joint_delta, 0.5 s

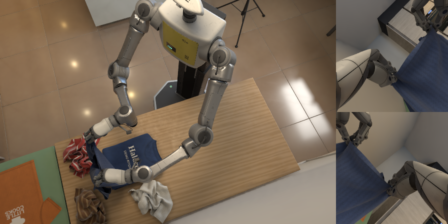R joints 47 10 -45 83 -42 -81 60, 780 -66 1239, 65 -42 -64, 69 -4 72, 0, tips 17 40 135, 27 52 135, 6 53 136, -11 51 131. L joints 56 31 -43 50 -35 25 76, 893 104 1236, 64 -43 -64, -32 62 -72, 0, tips 17 -40 134, 27 -54 136, 6 -56 136, -11 -51 131. Torso joints 932. Base. Camera 757 414 2459, -26 -20 -94, -61 79 0

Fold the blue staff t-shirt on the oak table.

R500502501498501504501500t502523491i495487495m500494496r500500500 L501497500497500499498500t502478491i495514494m499509496 B500500500
